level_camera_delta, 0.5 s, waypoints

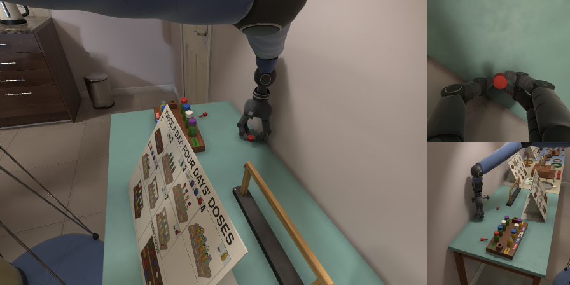R 194 522 710, 0 100 0, -82 0 57, 18, tips 0 -21 175, 15 20 177, -15 19 177. Camera 543, 4 62 78, 100 -6 0

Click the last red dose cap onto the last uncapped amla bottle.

R471470510500500500485t500518492i500485495m500487495
